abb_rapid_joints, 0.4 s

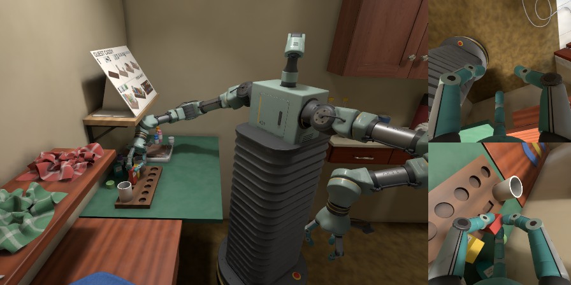R joints 46 55 -46 74 118 -60 26, 619 -351 912, 51 55 -66, 86 -35 38, 17, tips 0 -19 147, 11 7 144, -16 9 147. L joints 25 97 -53 138 95 -79 -50, 245 416 905, 0 0 -100, 50 87 0, 60, tips 0 38 146, 33 -19 146, -33 -19 146. Torso joints 409. Base. Camera 857 648 1511, -52 -74 -43, -82 57 4
T_ROB_R: MoveAbsJ [45.6,55.0,-46.0,74.2,117.6,-60.3,25.9], vmax, fine, tool0;
T_ROB_R: g_MoveTo 17.5;
T_ROB_R: Set_thumb [0.0,-18.7,146.6];
T_ROB_R: Set_index [11.5,6.7,143.7];
T_ROB_R: Set_middle [-15.9,8.9,147.0];
T_ROB_L: MoveAbsJ [24.8,96.6,-52.6,138.0,95.2,-79.4,-50.0], vmax, fine, tool0;
T_ROB_L: g_MoveTo 59.9;
T_ROB_L: Set_thumb [0.0,37.8,146.5];
T_ROB_L: Set_index [32.8,-18.8,146.5];
T_ROB_L: Set_middle [-33.1,-19.1,146.5];
Set_torso [409.0];
Set_base [0.0,0.0,0.0];

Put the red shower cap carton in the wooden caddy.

T_ROB_R: MoveAbsJ [48.6,51.4,-44.5,63.9,128.0,-73.6,14.8], vmax, fine, tool0;
T_ROB_R: g_MoveTo 2.0;
T_ROB_R: Set_thumb [0.0,-14.1,144.4];
T_ROB_R: Set_index [11.2,6.6,143.6];
T_ROB_R: Set_middle [-11.9,2.8,144.7];
T_ROB_L: MoveAbsJ [24.8,96.6,-52.6,138.1,95.1,-79.3,-50.0], vmax, fine, tool0;
T_ROB_L: g_MoveTo 59.8;
T_ROB_L: Set_thumb [0.0,37.9,146.4];
T_ROB_L: Set_index [32.8,-18.9,146.4];
T_ROB_L: Set_middle [-33.2,-19.2,146.4];
